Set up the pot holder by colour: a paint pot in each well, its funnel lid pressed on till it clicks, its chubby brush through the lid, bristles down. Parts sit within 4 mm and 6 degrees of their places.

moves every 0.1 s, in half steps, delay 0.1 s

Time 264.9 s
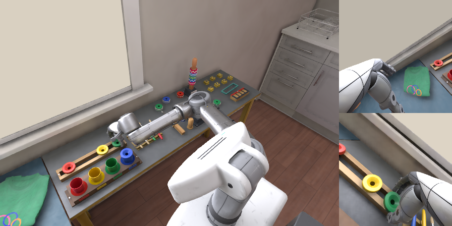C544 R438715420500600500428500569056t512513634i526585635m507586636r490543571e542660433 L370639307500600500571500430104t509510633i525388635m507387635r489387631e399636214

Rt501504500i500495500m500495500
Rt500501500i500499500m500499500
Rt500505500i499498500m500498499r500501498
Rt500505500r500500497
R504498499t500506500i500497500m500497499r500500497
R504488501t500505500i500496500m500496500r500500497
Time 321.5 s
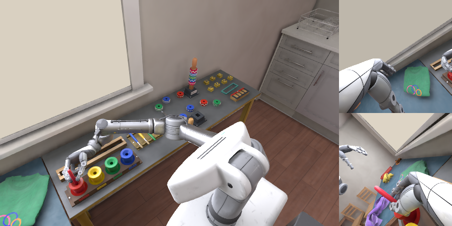C544 R409697358514516402401506487012t516535635i526563636m507564635r489545563e514677412 L370639307500600500571500430104t509510633i525388635m507387635r489387631e400635214

Rt499494500i500507500m500506500r500499502
Rt499494500i499509499m500507500r500499505
Rr500499506
Rt500499500r500499505
Ri500501500
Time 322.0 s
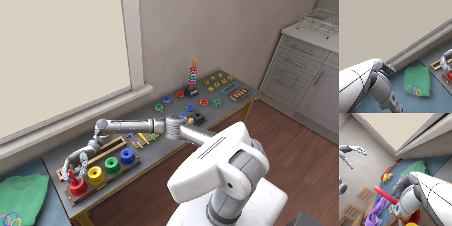C544 R409696358514516402401506487026t515529634i526572635m507572635r489544568e514677412 L370639307500600500571500430104t509510633i525388635m507387635r489387631e400635214

Rr500500502
hold
hold
hold
hold
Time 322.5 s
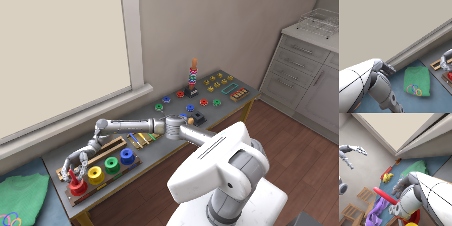C544 R409696358514516402401506487027t515529635i526573635m507572635r489544571e514677412 L370639307500600500571500430104t509510633i525388635m507387635r489387631e400635214

R504498501
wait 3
R502494511t500497500i500502500m500503500
R501488525t499496500i500503500m500504500e492488500
R498484536i500503500e487484501
R497484540e486484499
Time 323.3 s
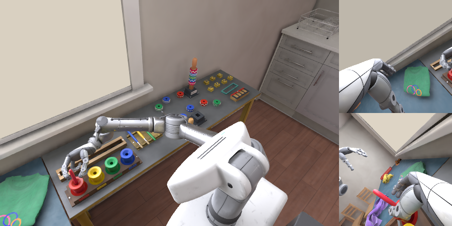C544 R408695361513516402401506487033t515526635i526575635m507576635r489544571e514676413 L370639307500600500571500430104t509510633i525388635m507387635r489387631e400635214

R501484531500500502500e490486500
R509486523503498503500e497488503
R523490528511496507500e508488512
R532492538518494512500
R543494553523490515500
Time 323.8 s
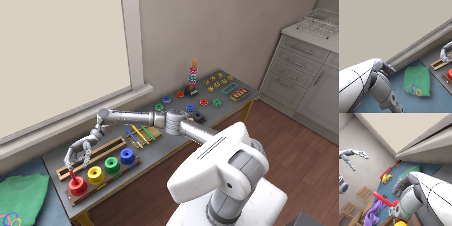C544 R411692370515522403401503486035t514525635i526576635m507576635r489544571e515672415 L370639306500600500571500430104t509510633i525388635m507387635r489387631e400635214

R552494561527488516500
R555492564529488517500
R555492564529488517500e530470529
R553492565529488517500e531468527
R555492566531488519500e535474526
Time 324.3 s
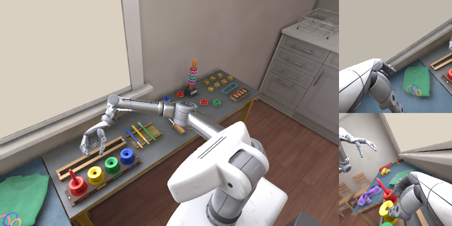C544 R426692390518551416404491474035t514525635i526576635m507576635r489544571e526665426 L370639307500600500571500430104t509510633i525388635m507387635r489387631e400635214

R555494564529488517500e536474524
R555494564529488517500
R555494564529486517500
R558494562529486517500
R556494562529488517500
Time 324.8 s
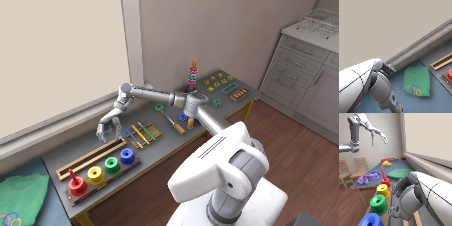C544 R439692407517573434409485461035t514525635i526576635m507576635r489544571e536660431 L370639307500600500571500430104t509510633i525388635m507387635r489387631e400636214

R555496564529488517500
R555496564529488519500e544476516
R558496562529488517500e546478514
R558496562531488517500e549486511
R556504560529488517500e547490509
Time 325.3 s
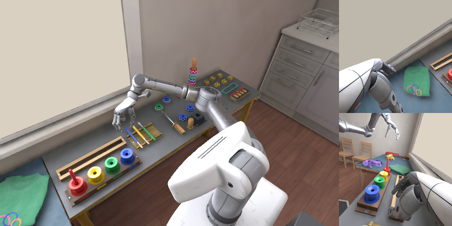C544 R454692425508591459417484447035t514525635i526576635m507576635r489544571e551654436 L370639307500600500571500430104t509510633i525388635m507387635r489387631e400635214

R551524555525490516500
R543546547522492513500
R530562531515494507500
R517566516509496504500
R507552506
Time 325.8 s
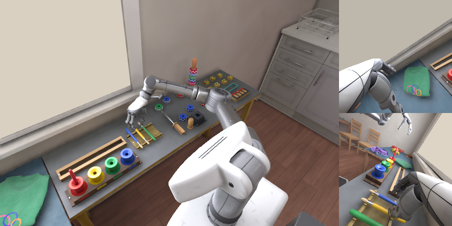C544 R464704438500598478423486438035t514525635i526576635m507576635r489544571e563656437 L370639307500600500571500430104t509510633i525388635m507387635r489387631e400636214

R502532500
R502516498
hold
hold
hold
R500510500t501506500i500496500m500496500
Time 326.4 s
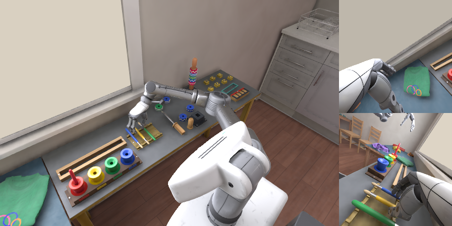C544 R465710439499598479423486437035t514525635i526576635m507576635r489544571e563661436 L370639307500600500571500430104t509510633i525388635m507387635r489387631e400635214

R500524498t501507500i500495500m500495500
R500528498t501507500i500495500m500495500
R502526498t501505500i500495500m500495500
R502516498t501505500i500495500m500495500
Rt501505500i500495500m500495500
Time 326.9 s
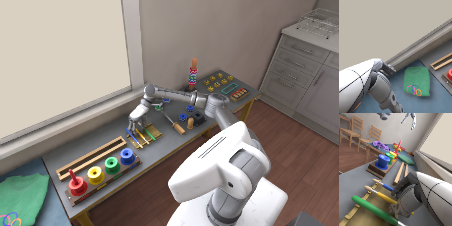C544 R464717439499598479423486437019t516534635i526569636m507570635r489544571e562664435 L370639307500600500571500430104t509510633i525388635m507387635r489387631e400635214

Rt501505500i500494500m500495500
Rt501505500i500494500m500495500
Rt500500499i500496500m500495500
Rt500503499m500499499
Rt501508497i499497498m499498498r500500499
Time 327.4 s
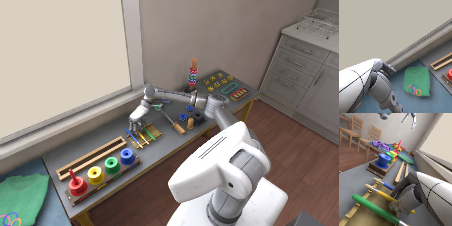C544 R464717439499598479423486437010t516537635i526563636m507564636r489544571e562664435 L370639307500600500571500430104t509510633i525388635m507387635r489387631e400635214

Rt501510498r500500497
Rt501508498i499497499
R502496500t501507498r500500497
R502486500t500506498i499495499r500500497
R502470498t500506498m500497499r500500497e499478506
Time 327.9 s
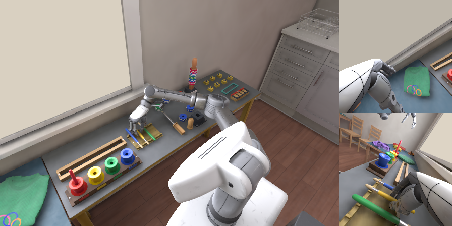C544 R464717439499598479423486437009t517538634i526564636m506564635r489544568e562664435 L370639307500600500571500430104t509510633i525388635m507387635r489387631e400635214

R502444498e500468508
R500422498502500502500t500507498r500501498e500466508
R494424492501496506500e497472505
R485438486502492511500
R470456477504488519500
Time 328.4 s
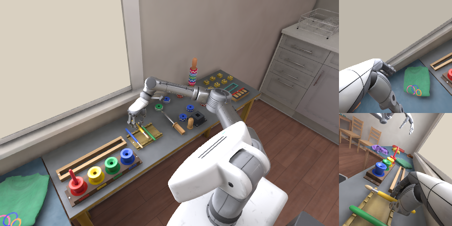C544 R464702438497598480424485436009t516538634i526563636m507564635r489545564e564656437 L370639307500600500571500430104t509510633i525388635m507387635r489387631e400635214

R460472468505482526500
R453480465504480530500
R451480464503480531500t500507498
R453480465505480532500t500507498
R453482465505480532500t500507498
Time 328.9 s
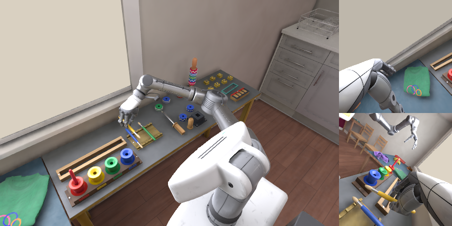C544 R451693430477596482441472424009t516538634i526563636m507564635r489545564e558659436 L370639307500600500571500430104t509510633i525388635m507387635r489387631e400636214

R453482465505480532500t500507499e461518489
R453480465505480532500t500507499
R453480465506480530500t500507498
R453482465504480530500t500507498m500498500
R452482467505480532500t500507498
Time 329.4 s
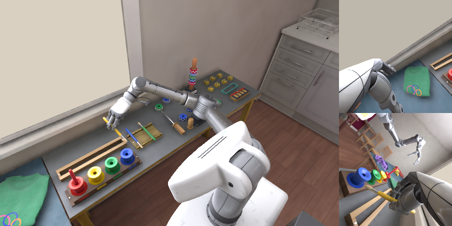C544 R436688421454586480467462413009t516538635i526563636m507564635r489545564e548665433 L370639307500600500571500430104t509510633i525388635m507387635r489387631e400635214

R452482467505480532500t499507498m500498499
R457482464505480532500t499507498
R461482463505480532500t499507498e455510482
R468484462506480530500t499507498
R474482459506480530500t499507498
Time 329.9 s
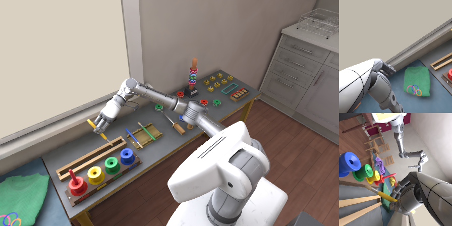C544 R422683411435571473497461408009t516538635i526563636m507564635r489545564e536670428 L370639307500600500571500430104t509510633i525388635m507387635r489387631e400635214

R483484455505480532500t499507498
R490486453505480532500t499507498
R496484452506480530500t499507498
R505486450506478530500t499507498
R512488447503478531500t499507498
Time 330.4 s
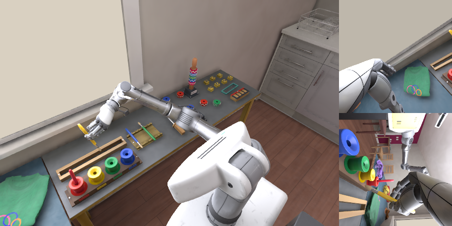C544 R417678398423552462525469408009t516538635i526563636m507564635r489545564e529675423 L370639307500600500571500430104t509510633i525388635m507387635r489387631e400635214

R519488445503480531500t499507498
R523488444506480530500t499507498e501524488
R527486443506478530500t499507498e501522488
R528488441506478530500t499507498e498524483
R527490443504480530500t499507498e496526481
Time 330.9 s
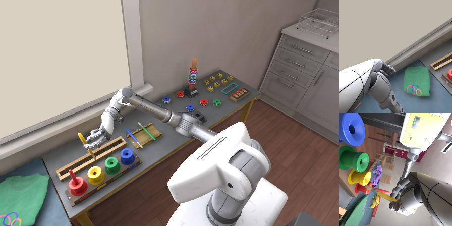C544 R421674382420531448550485414009t516538635i526563636m507564635r489545564e529683419 L370639307500600500571500430104t509510633i525388635m507387635r489387631e400636214

R523496452503482525500t499507498e496522483
R519506463502486519500t499507498
R511516478501492513500t499507498
R506522491t498507498
R502514498t498507498
